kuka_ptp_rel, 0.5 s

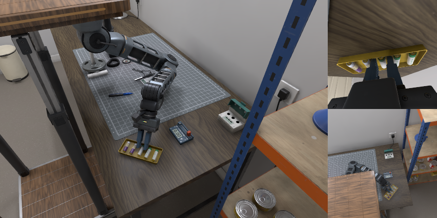R joints -1 58 100 137 117 73 3, 335 -387 25, -41 -37 -83, 68 -74 -1, 21. Torso joints 230. Camera 157 -899 717, 35 65 -67, 88 -48 0

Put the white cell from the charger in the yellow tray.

PTP_REL {A1 3.23, A2 4.21, A3 -6.15, A4 2.49, A5 -4.91, A6 4.31, A7 -4.55}
